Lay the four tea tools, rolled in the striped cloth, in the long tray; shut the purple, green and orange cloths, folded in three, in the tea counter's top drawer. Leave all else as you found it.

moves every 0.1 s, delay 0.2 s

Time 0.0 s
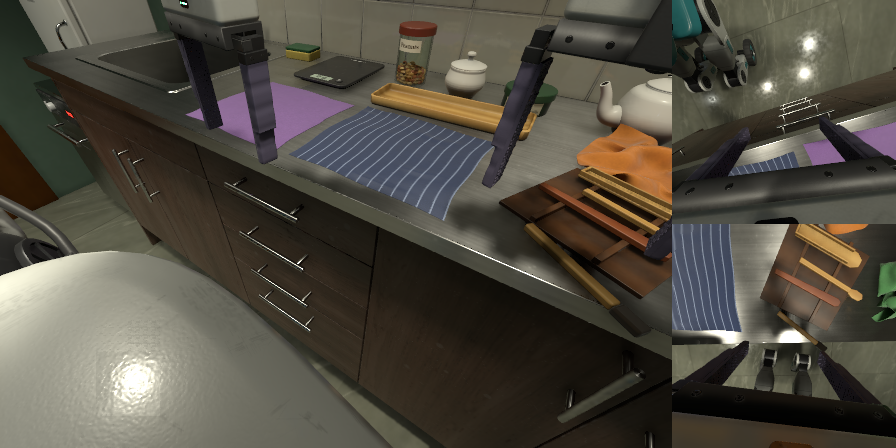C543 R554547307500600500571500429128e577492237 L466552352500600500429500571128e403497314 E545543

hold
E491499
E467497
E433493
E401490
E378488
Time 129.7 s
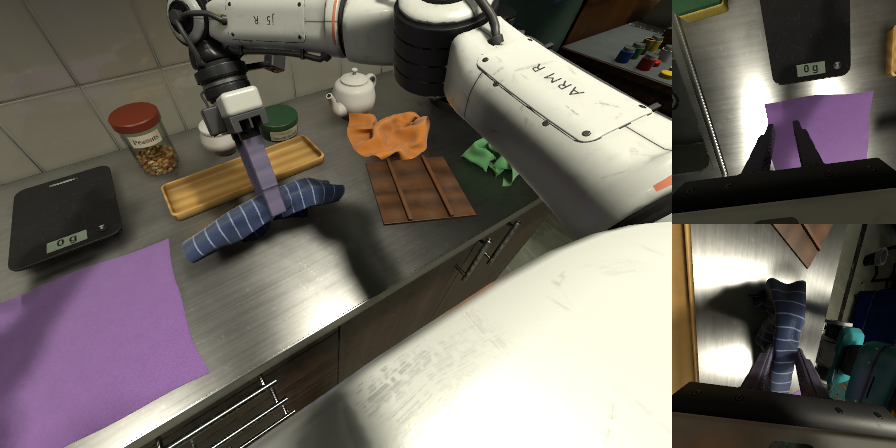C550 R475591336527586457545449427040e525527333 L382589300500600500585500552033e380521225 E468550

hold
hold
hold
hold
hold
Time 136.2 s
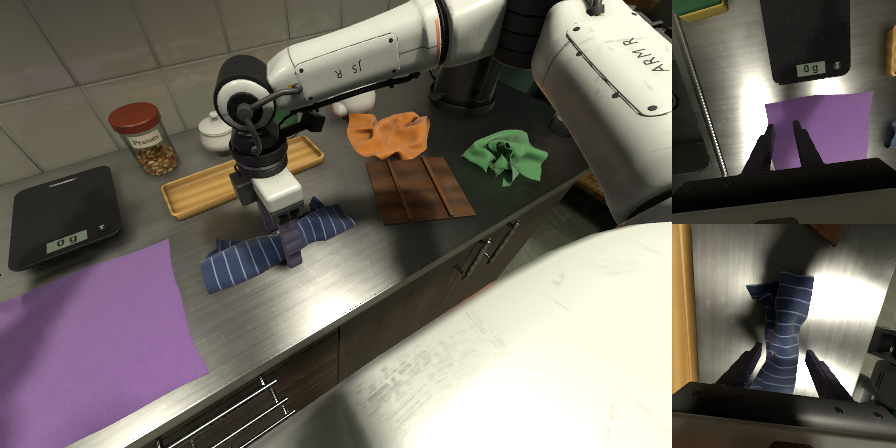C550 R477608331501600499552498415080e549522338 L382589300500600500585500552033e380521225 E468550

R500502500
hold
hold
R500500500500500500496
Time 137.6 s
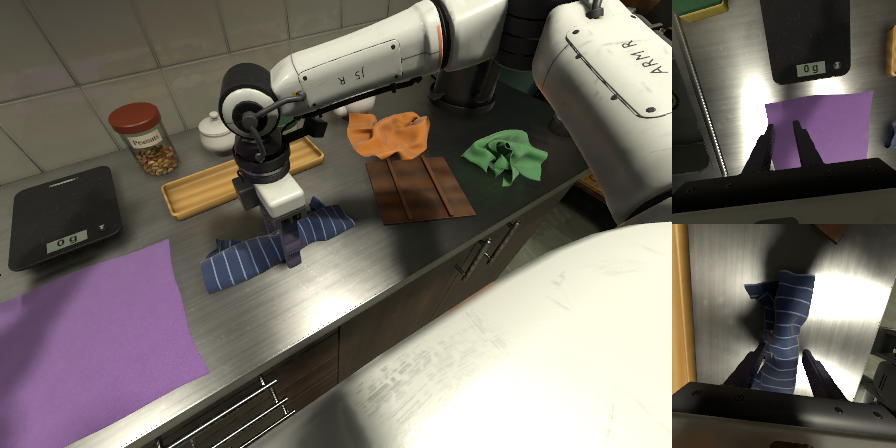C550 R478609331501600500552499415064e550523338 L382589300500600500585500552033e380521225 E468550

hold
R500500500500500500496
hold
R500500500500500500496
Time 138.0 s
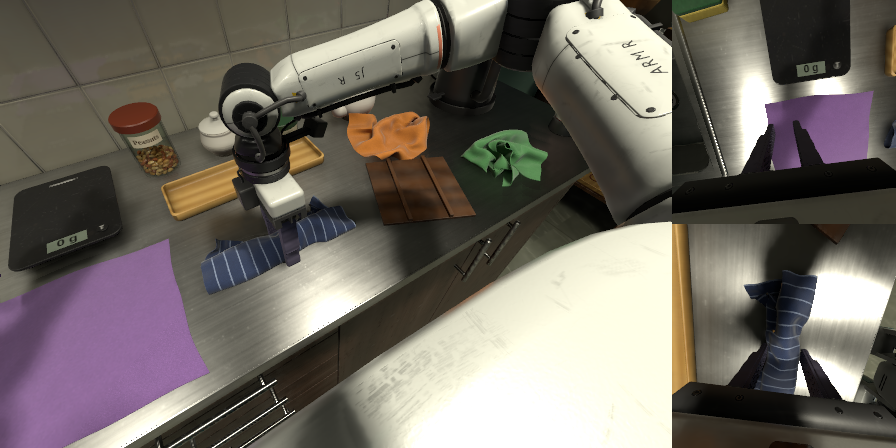C550 R478609331501600500552499415056e550523338 L382589300500600500585500552033e380521225 E468550

hold
R500500500500500500496
hold
R500500500500500500496
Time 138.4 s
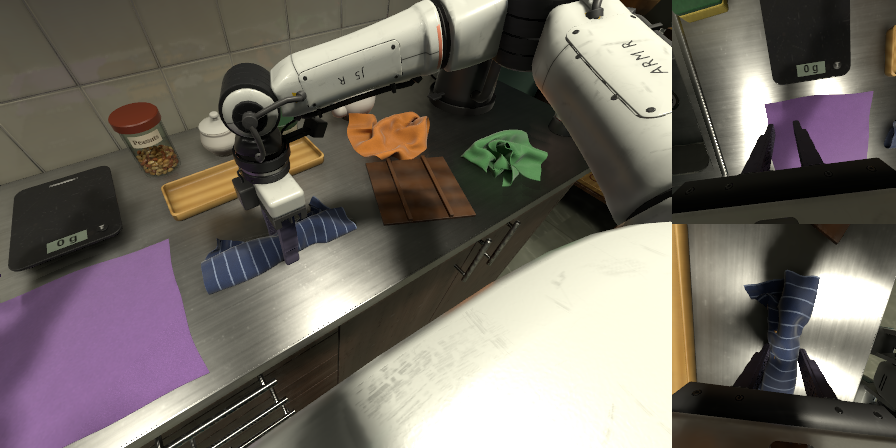C550 R478609331501600500552499415048e550523338 L382589300500600500585500552033e380521225 E468550

hold
R500500500500500500496
hold
R500500500500500500496
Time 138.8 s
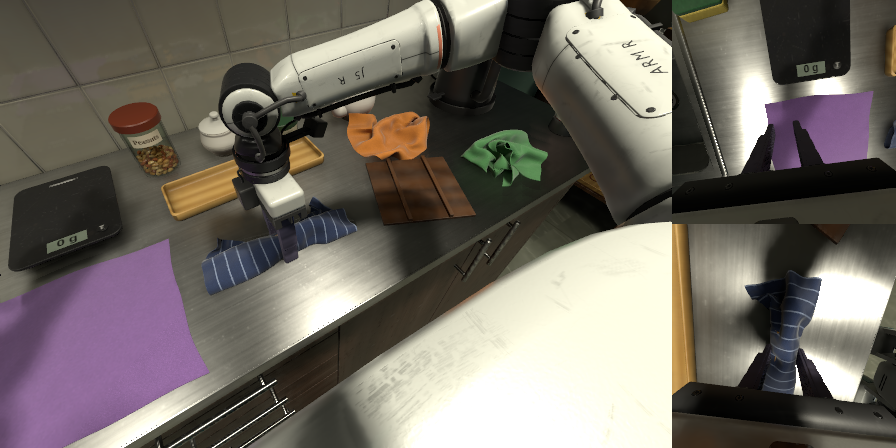C550 R478609331501600499552499415042e550523338 L382589300500600500585500552033e380521225 E468550

hold
R500501501500500500496
hold
R500500500500500500496
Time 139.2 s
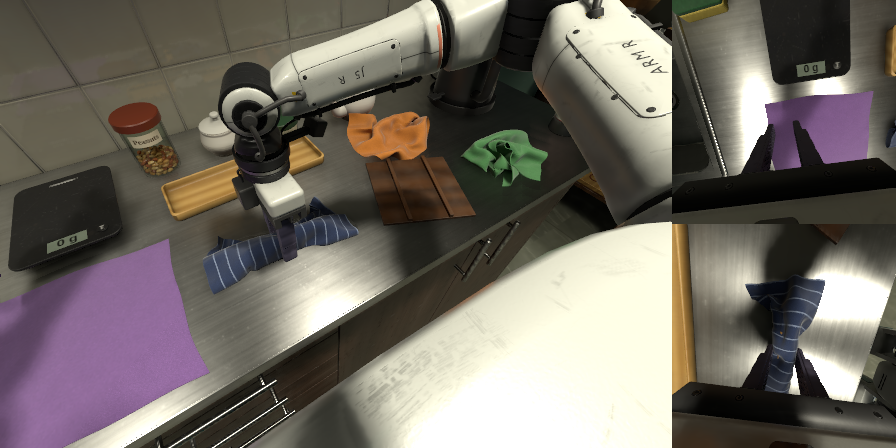C550 R478609331501600499552499415036e550523338 L382589300500600500585500552033e380521225 E468550

R500500500
R500500500500500500496
hold
R500500500500500500496
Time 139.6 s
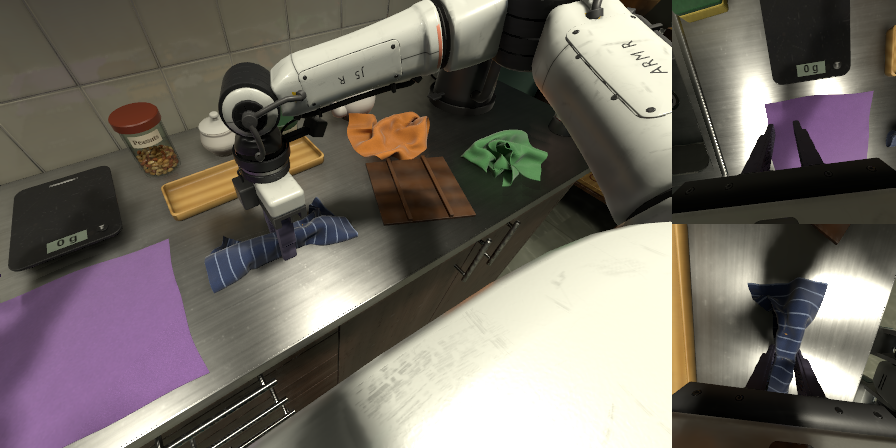C550 R478609331501600499552499415029e550523338 L382589300500600500585500552033e380521225 E468550

hold
R500500500500500500496
hold
R500500500500500500496
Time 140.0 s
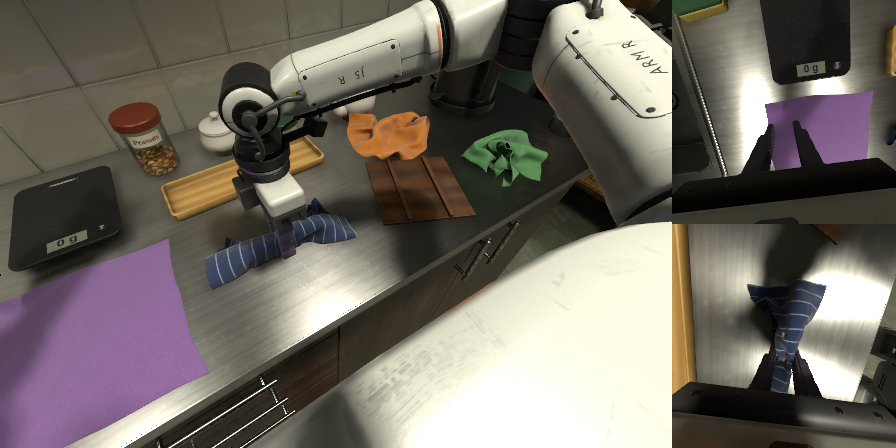C550 R478609331501600499552499415024e550523338 L382589300500600500585500552033e380521225 E468550

hold
hold
hold
hold
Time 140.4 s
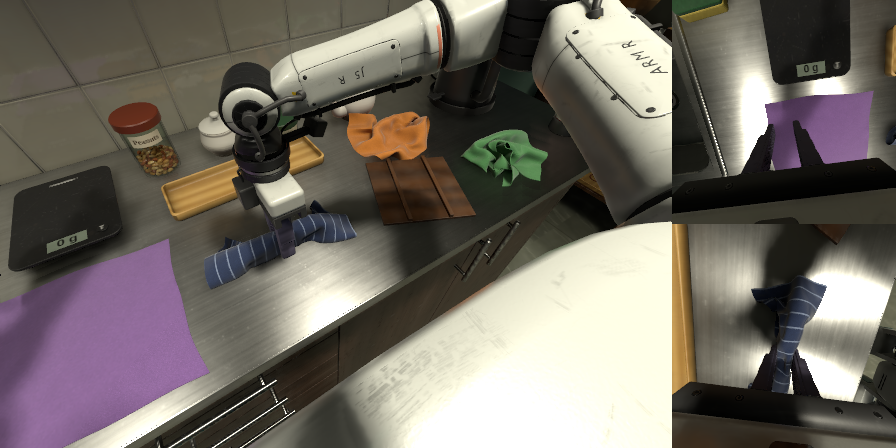C550 R478609331501600499552499415023e550523338 L382589300500600500585500552033e380521225 E468550

hold
R500500500500500500506
hold
hold
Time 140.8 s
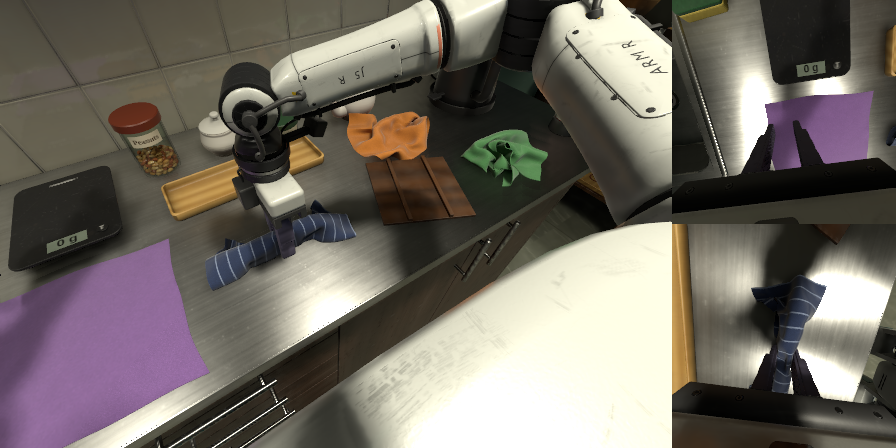C550 R478609331501600499552499415023e550523338 L382589300500600500585500552033e380521225 E468550

hold
R499499501
R499497502
R498494505
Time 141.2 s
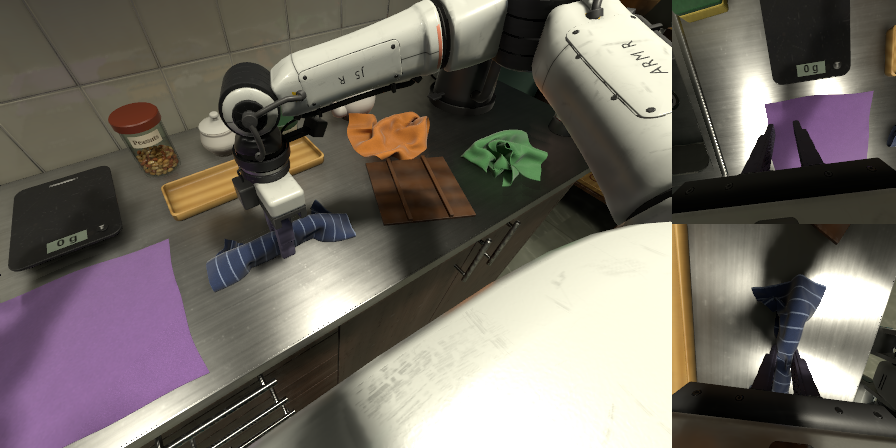C550 R477609331501600499552499415023e550523338 L382589300500600500585500552033e380521225 E468550

R496491508
R493489514
R490488519
R488487524
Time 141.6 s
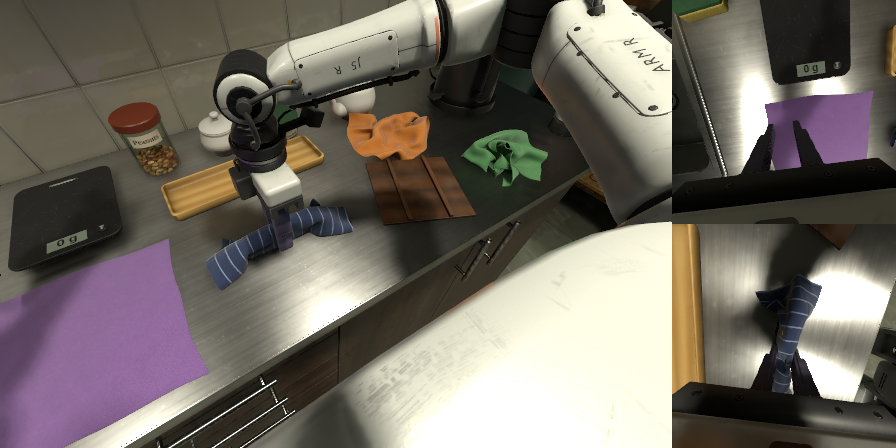C550 R476605335501600499552499415023e549522338 L382589300500600500585500552033e380521225 E468550

R487486527
R486487528501500500500
R486490529e484497497
R486493530502500501500e484498497
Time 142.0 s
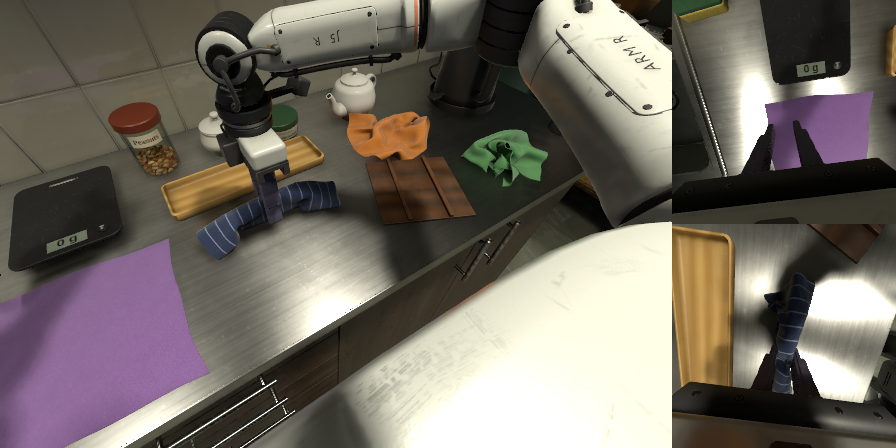C550 R470600346501600499552499415023e543521337 L382589300500600500585500552033e380521225 E468550

R486495531503500502500
R486497531503500502500
R485498532503500502500
R486501530504500502500
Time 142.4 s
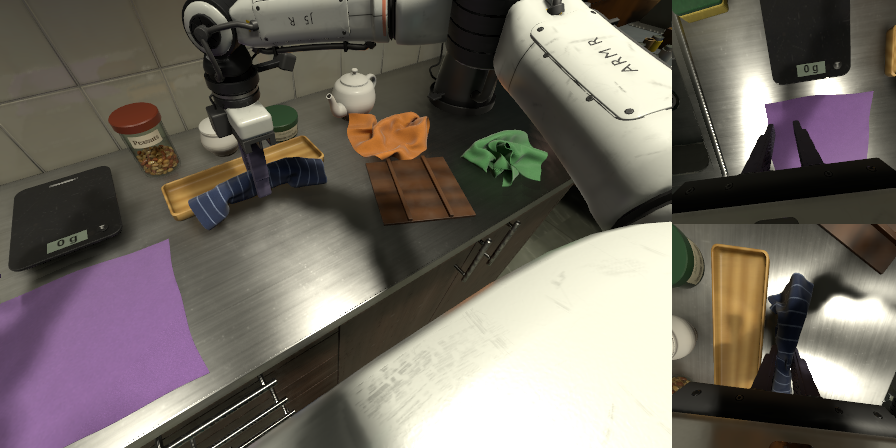C550 R464597360499600502552502415023e536522336 L382589300500600500585500552033e380521225 E468550

R486504527504500502500
R487505526504500502500
R487507524504500502500
R489509519504500502500
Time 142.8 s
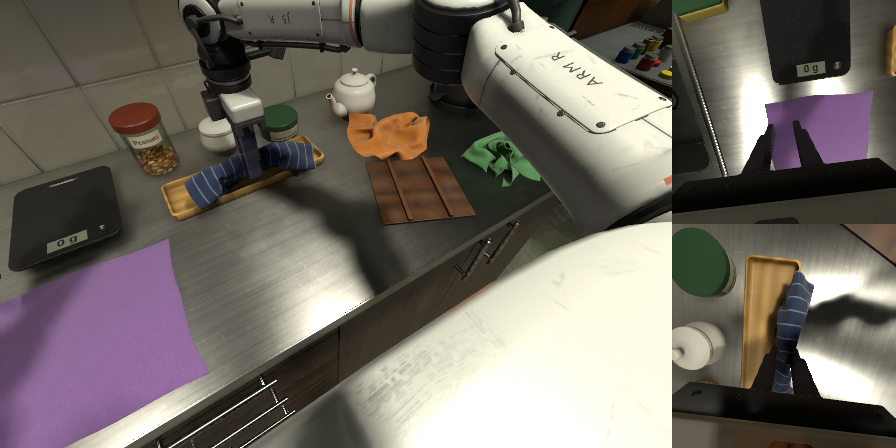C550 R458598372497600506552507415023e527525333 L382589300500600500585500552033e380521225 E468550

R492511513
R496512508502500501500
R498512504
R499511502
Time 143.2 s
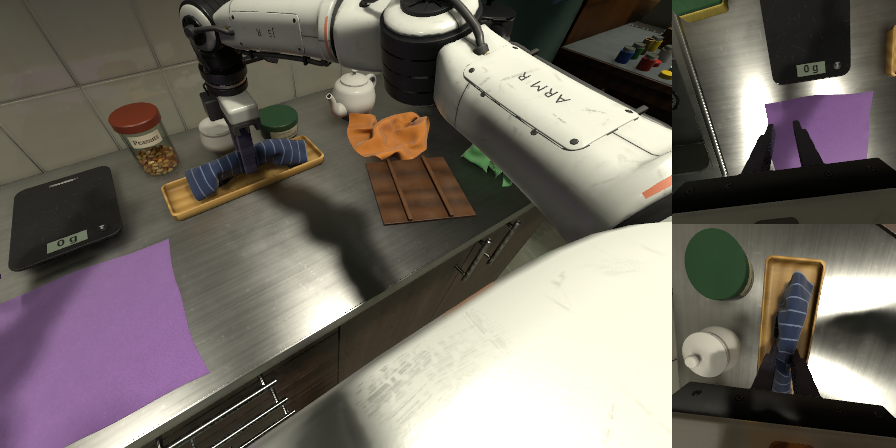C550 R455603378495599510552511415023e522529332 L382589300500600500585500552033e380521225 E468550

R499508501
R500506500
R500504499
hold
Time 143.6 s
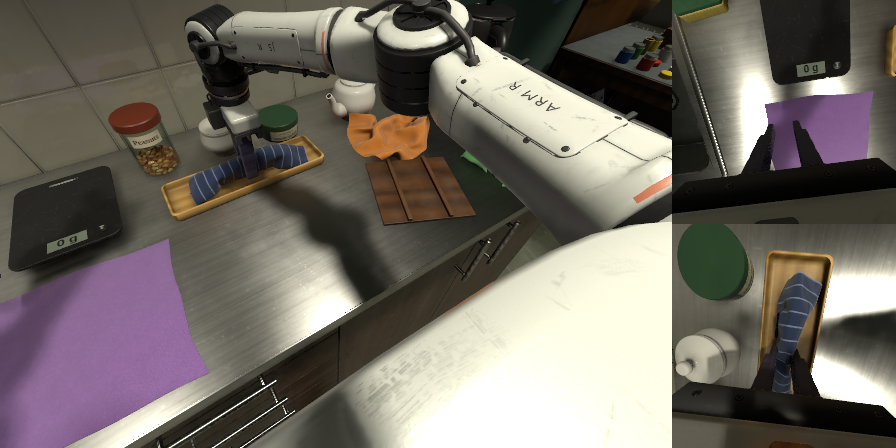C550 R454607379494599510552512415023e521531332 L382589300500600500585500552033e380521225 E468550

hold
hold
hold
hold
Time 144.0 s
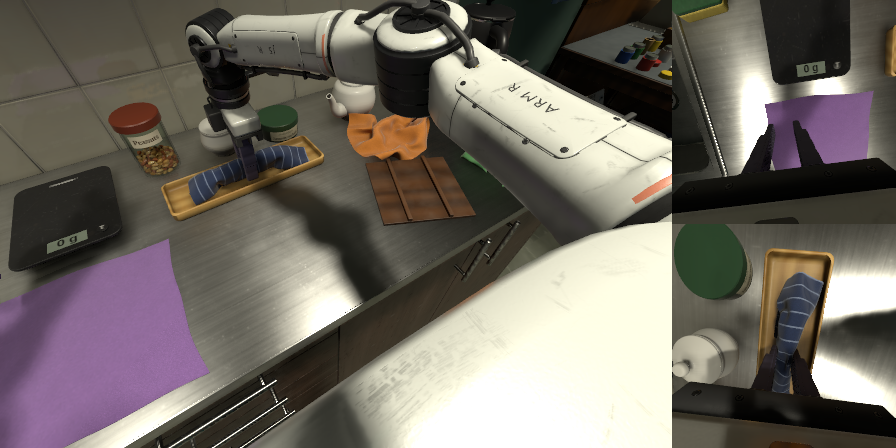C550 R454607379494599510552512415023e521532332 L382589300500600500585500552033e380521225 E468550

hold
hold
hold
hold
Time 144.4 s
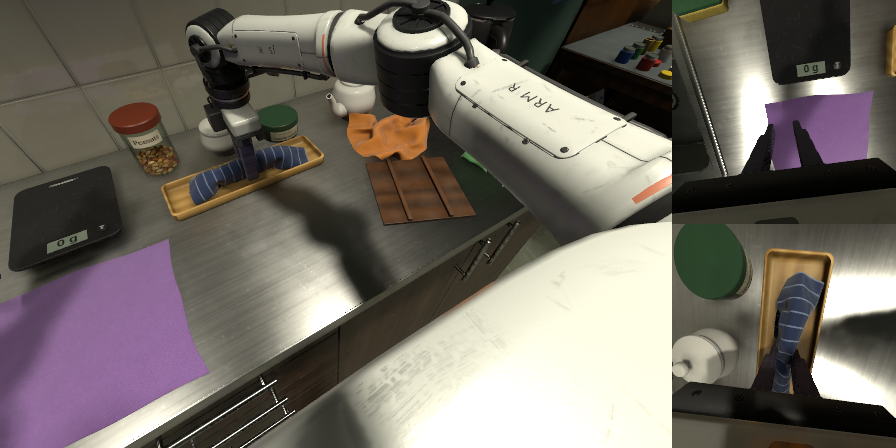C550 R454607379494599510552512415023e521532332 L382589300500600500585500552033e380521225 E468550

hold
hold
hold
hold
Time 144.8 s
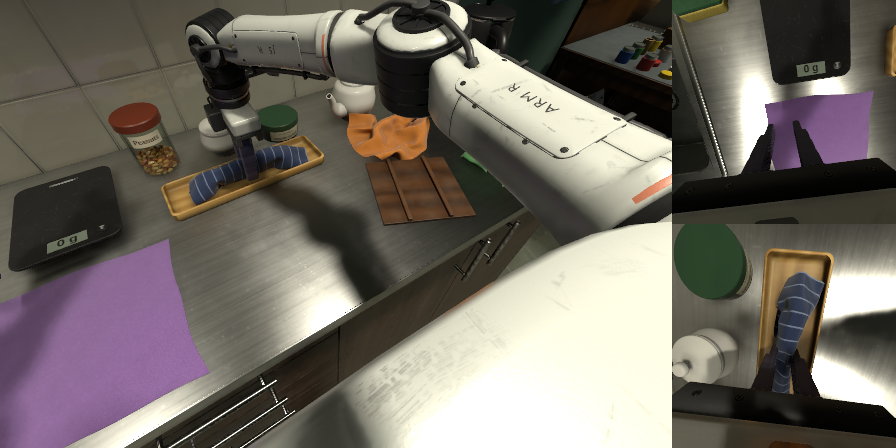C550 R454607379494599510552512415023e521532332 L382589300500600500585500552033e380521225 E468550

hold
hold
hold
hold
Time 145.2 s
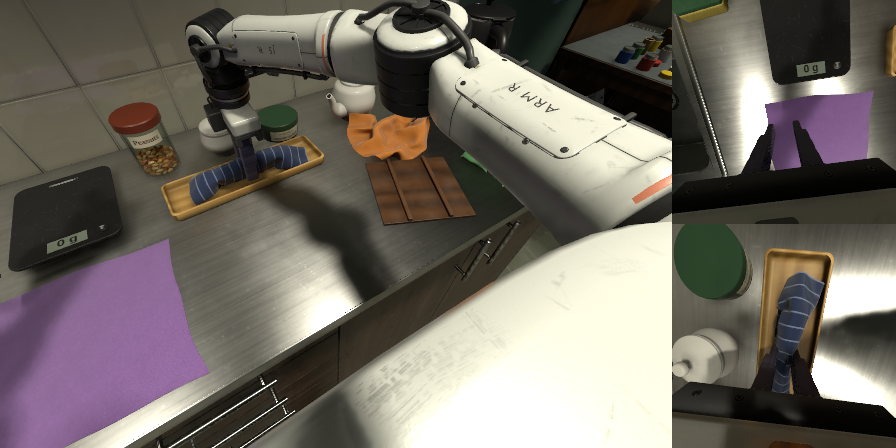C550 R454607379494599510552512415023e521532332 L382589300500600500585500552033e380521225 E468550

hold
hold
hold
hold
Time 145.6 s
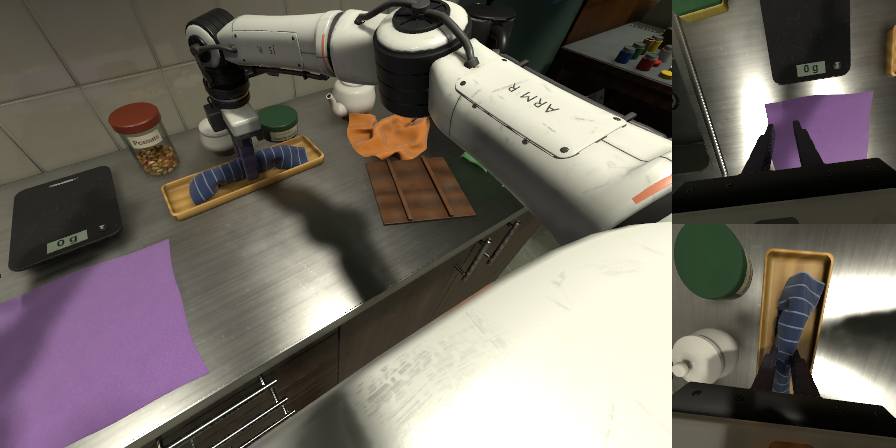C550 R454607379494599510552512415023e521532332 L382589300500600500585500552033e380521225 E468550

hold
hold
hold
R500500500
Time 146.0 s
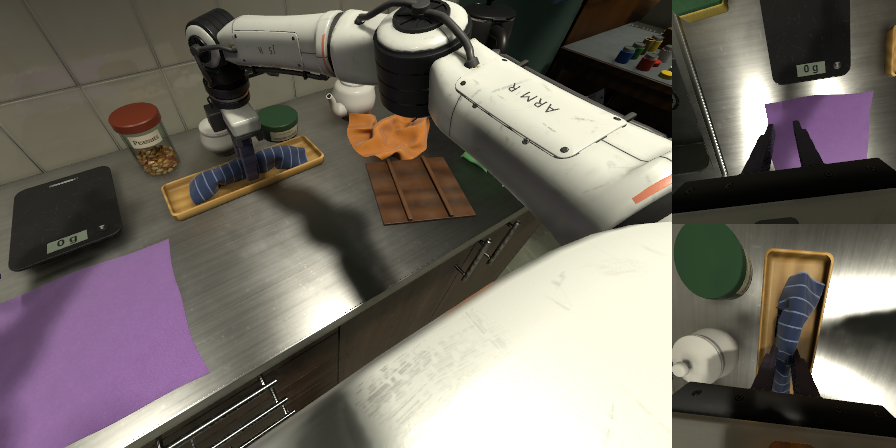C550 R454607379494599510552512415023e521532332 L382589300500600500585500552033e380521225 E468550

hold
R500500500500500500533
hold
hold
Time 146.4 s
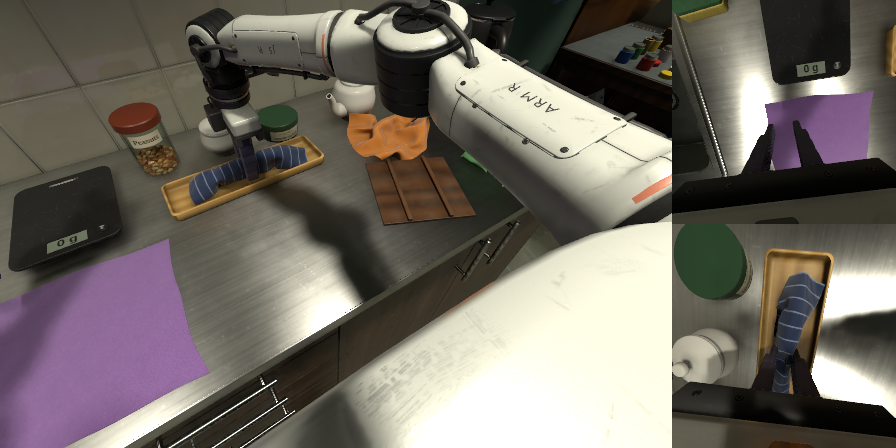C550 R454607379494599510552512415023e521532332 L382589300500600500585500552033e380521225 E468550

hold
hold
R500502501
hold
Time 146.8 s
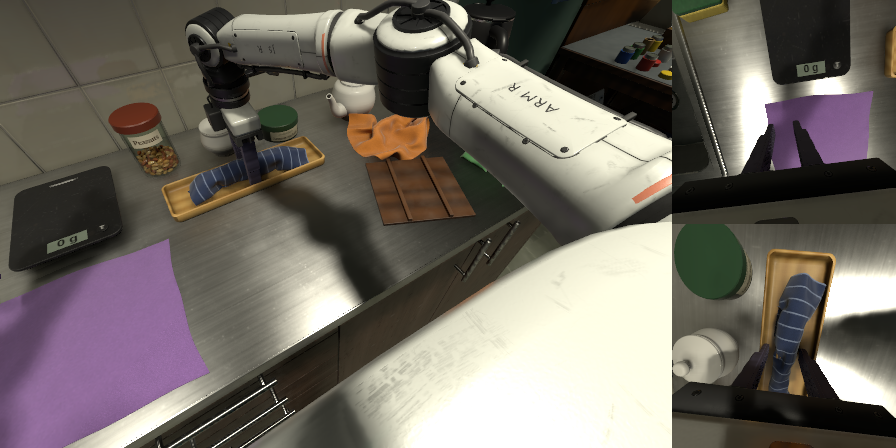C550 R454607379494599510552511415054e521532332 L382589300500600500585500552033e380521225 E468550

hold
R500502500 L500500501
hold
hold
hold
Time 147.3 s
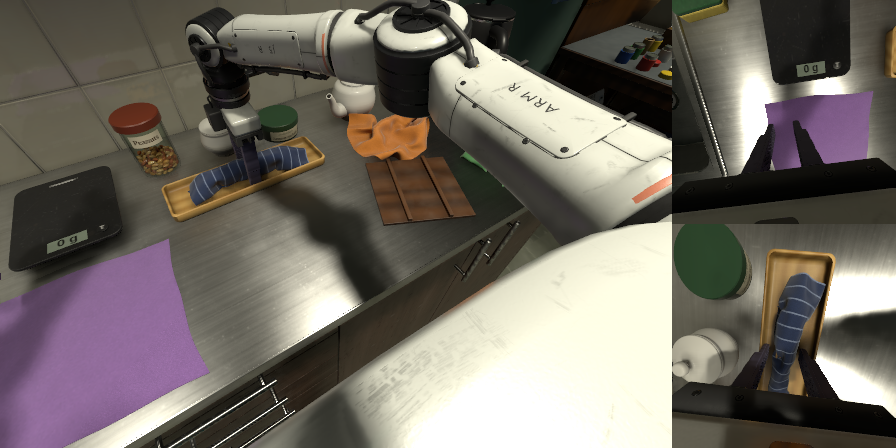C550 R454607379494599510552511415055e521532332 L382589301500600500585500552033e380521226 E468550

R500500500
R501497500
R501491500
R500485499
R500480498
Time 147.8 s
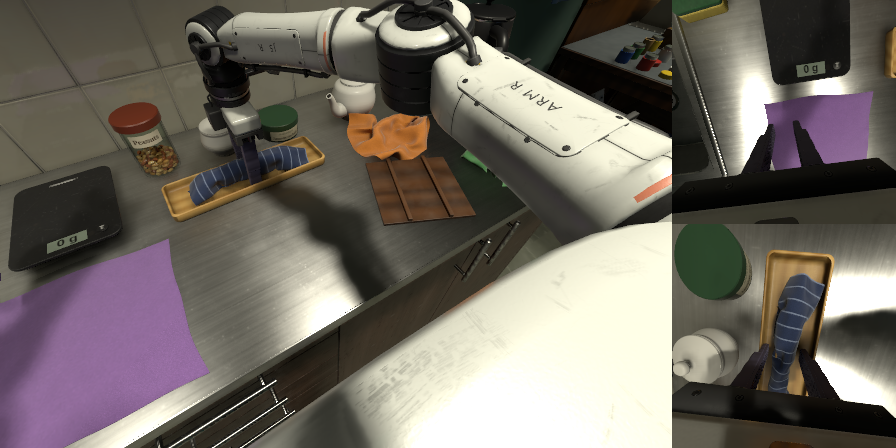C550 R455605378494599510552512415056e522530332 L382589301500600500585500552033e380521225 E468550

R501478498
R502478497
R502478494499501500500
R502482485498505499500
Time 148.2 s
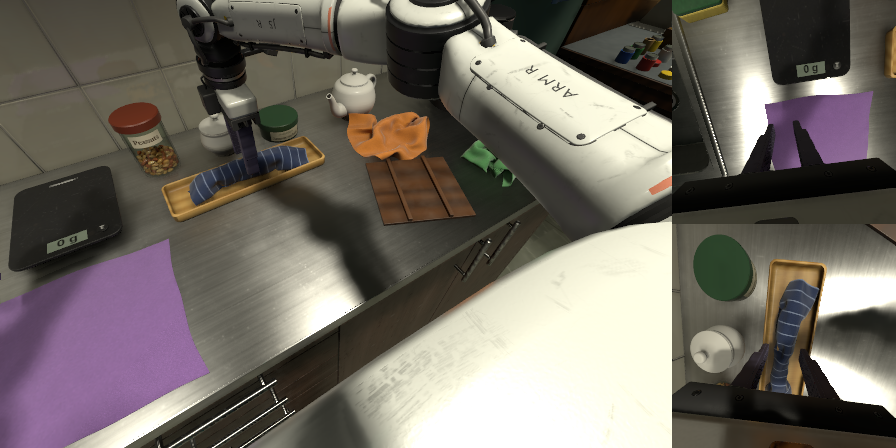C550 R455595377494599510551512415056e524526332 L382589301500600500585500552033e380521226 E468550

R503487477498511499500
R504492470497515499500
R505495466497517499500
R505496463496518499500e509488501
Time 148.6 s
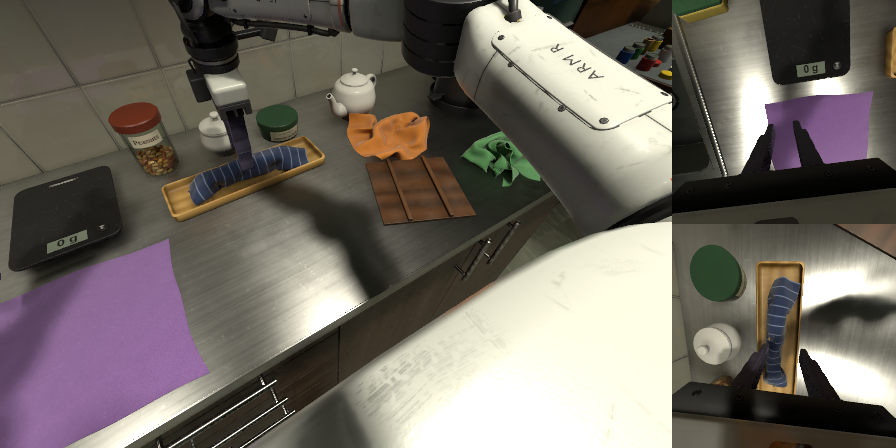C550 R456590368496600508539509408056e528521333 L382589301500600500585500552033e380521226 E468550

R505497462496518499500e508488500
R504496464496517499500
R504496465496516499500
R504497470496514499500
